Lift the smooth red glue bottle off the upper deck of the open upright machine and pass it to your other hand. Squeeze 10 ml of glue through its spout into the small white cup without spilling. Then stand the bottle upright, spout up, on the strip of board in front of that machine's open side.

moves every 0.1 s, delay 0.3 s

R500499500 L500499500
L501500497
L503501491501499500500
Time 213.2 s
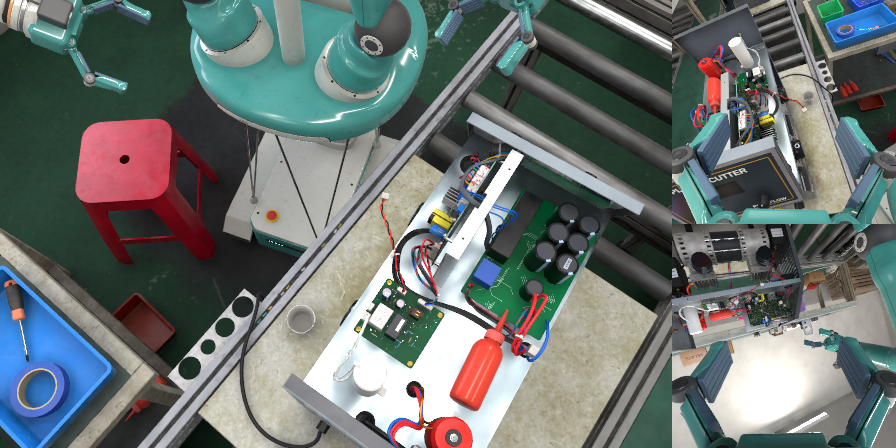C568 R432660379587548487527477594096e399631456 L547651371445547431437530571096e515625443

L507503480503497499500
L511505469505496498500
L514507461507495498500
L516508455507493498500
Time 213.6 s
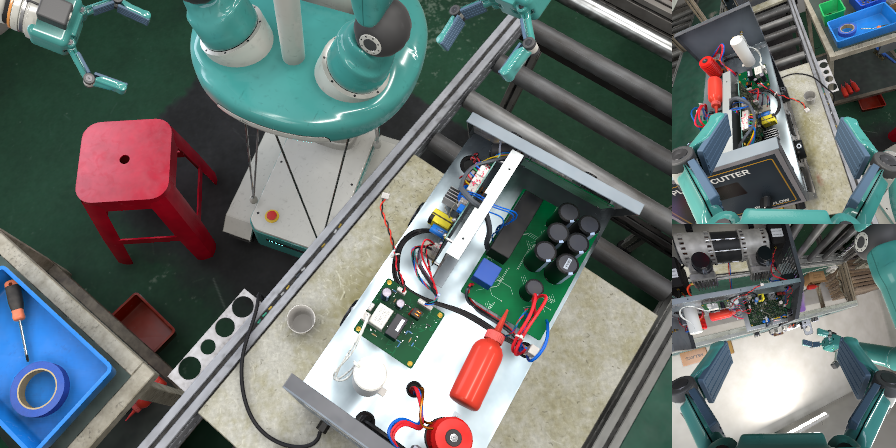C568 R432660379587548487526477594096e399631456 L549653366447549431435529571096e520625446

L516509453507493497500
L516509453507493497500
L516509453507493498500
L517509453507493498462
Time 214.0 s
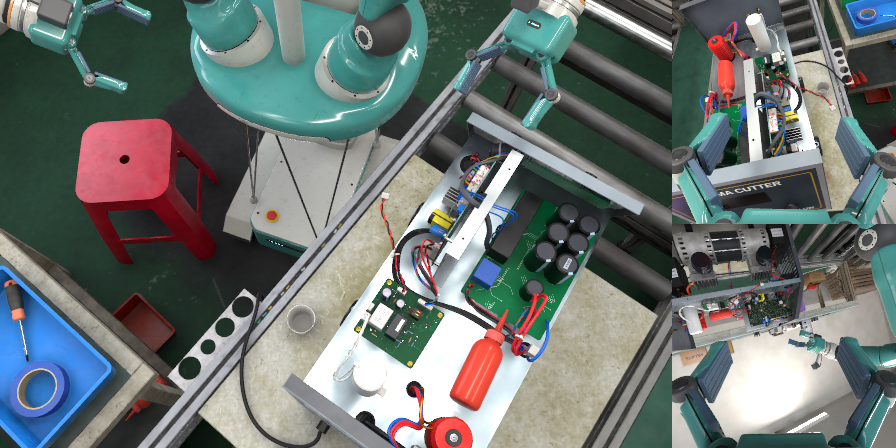C568 R432660379587548487527477594096e399631456 L554656350453557433431524569096e534625445

L517509453507493497500
L515509453507493497500
L511512454507493497500
L507517456507493498500
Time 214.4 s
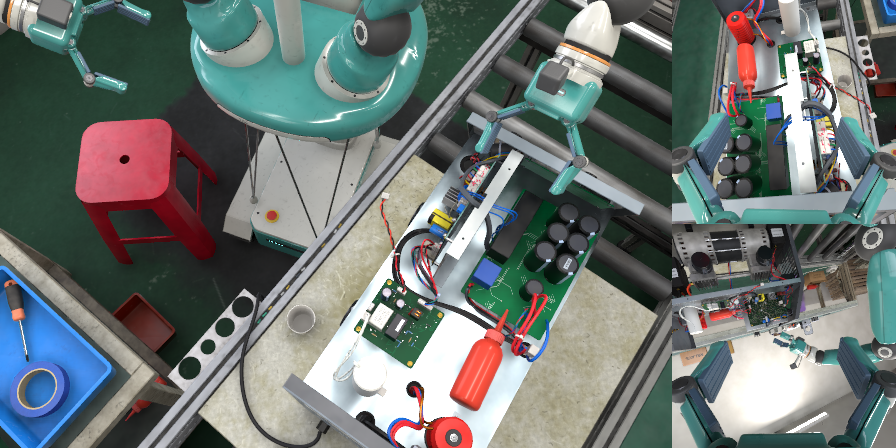C568 R432660379587548487527477594096e399631456 L561660329461566436426519564095e548628431

L500522459508493498500
L494526461508493497500
L490526464507493497500
L490525467507493497500
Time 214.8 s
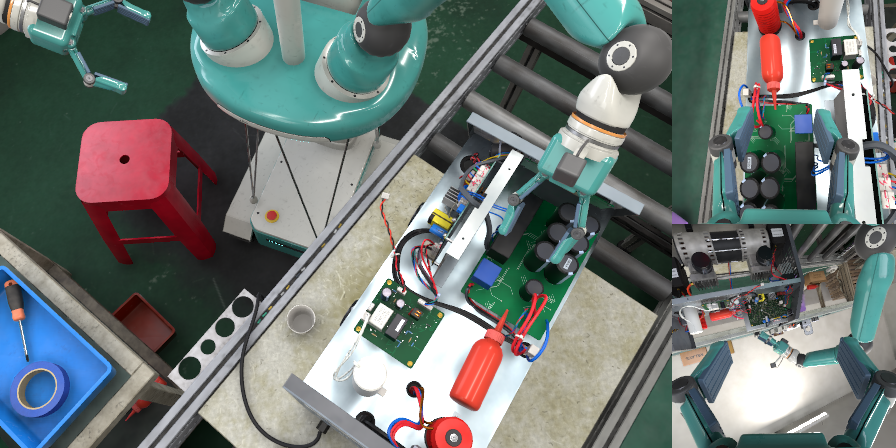C568 R432660379587548487527477594096e399631456 L565667309470575441420514559058e555634411

L493520474506495498500
L495513483503497499500
L497505492501498499500
hold
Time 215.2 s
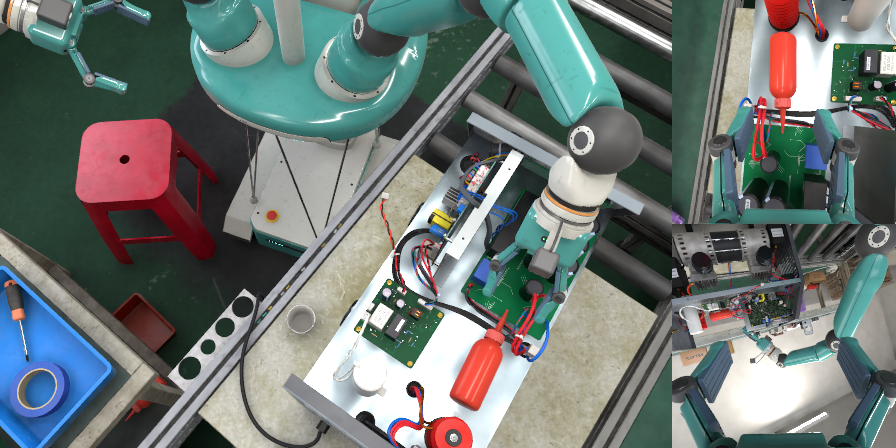C568 R432660379587548487527477594096e399631456 L561679293479583448415511552058e554641393

L501499501
hold
hold
hold
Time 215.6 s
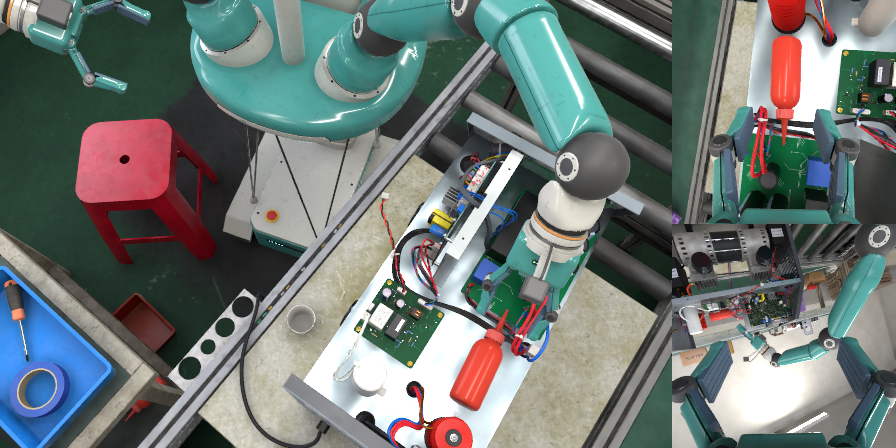C568 R432660379587548487526477594096e399631456 L560682290481584450414511550058e553645388

L500498501
L500497501
L500497501
hold
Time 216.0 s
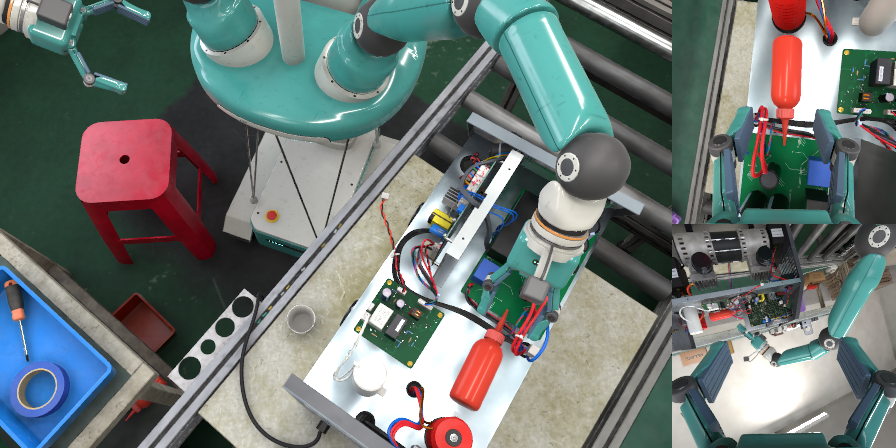C568 R432660379587548487526477594096e399631456 L560682290481584450414511550058e553645388

hold
L500499500
L499503498
L498508496
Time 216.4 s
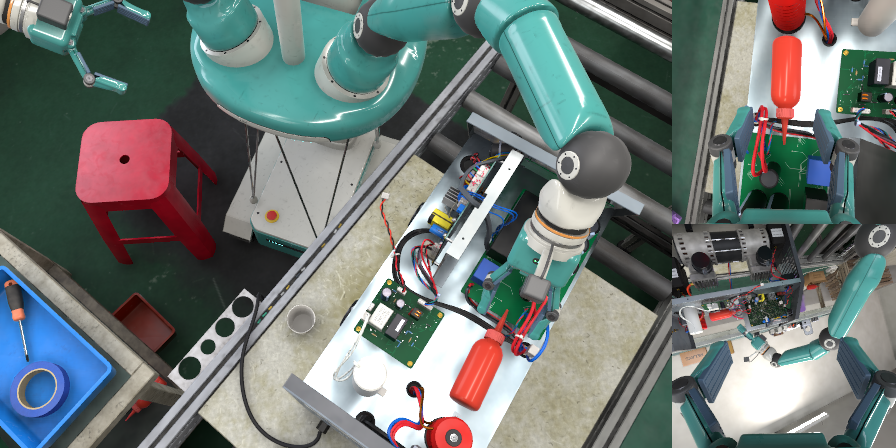C568 R432660379587548487526477594096e399631456 L560681290481584449414511550058e553645388

L497516491501500500500
L495522487
L494525486
L494524487500499501500
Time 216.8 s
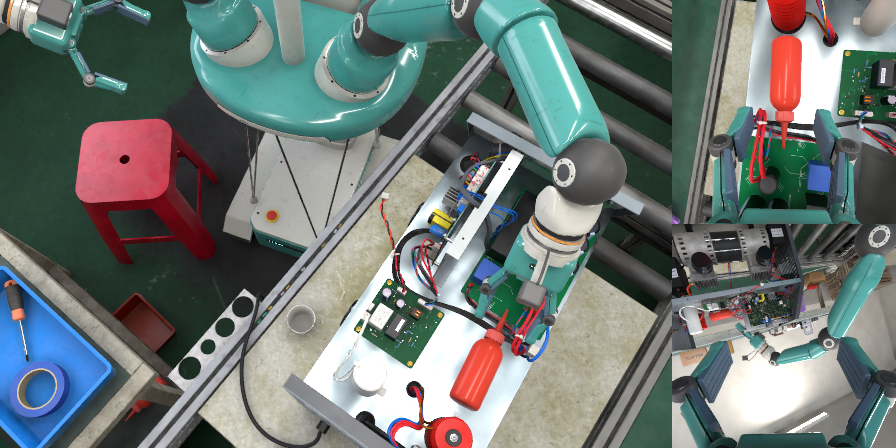C568 R432660379587548487526477594096e399631456 L559685288481584450414510551058e553646386

L495521489
L496518490500500500500
L496515491
L496513492
